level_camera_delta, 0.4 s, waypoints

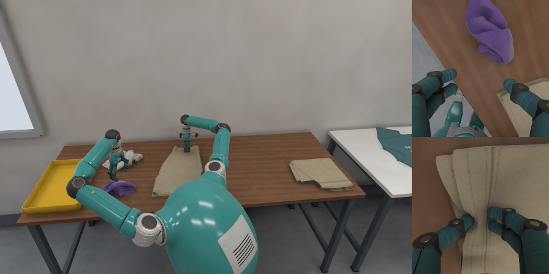R -135 1057 1573, -1 100 0, 10 0 -100, 19, tips 0 -19 146, 12 18 146, -12 18 146. L -454 902 1107, -1 100 1, 40 -1 91, 65, tips 0 42 146, 12 -40 147, -12 -40 147. Base. Camera 1877, 0 52 85, 100 0 0

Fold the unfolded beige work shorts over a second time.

R500504496500500500481t500508499i500494500m500493500 L500500501500500500499t500500500i500500500m500500500 B500500500
